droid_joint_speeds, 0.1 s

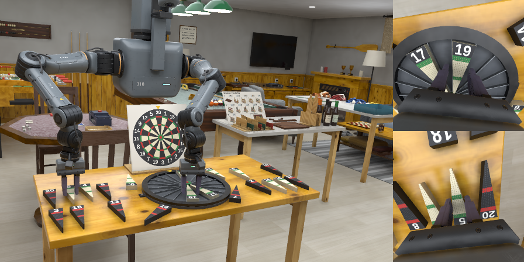R joints 90 69 -123 100 -57 -5 -60, 402 -445 30, 0 0 -100, -2 -100 0, 31. L joints 86 -11 -126 48 -60 20 -43, 560 -22 40, 0 0 -100, -31 -95 0, 46. Torso joints 764. Base. Camera 1705 -656 586, -85 48 -23, 47 88 7

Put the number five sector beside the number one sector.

[0.20, 0.11, 0.12, 0.21, -0.31, 0.01, 0.10, 0.71, 0.19, 0.17, 0.15, 0.35, -0.10, -0.08, 0.07, 0.52, -0.001, 0.000, 0.000, 0.00]
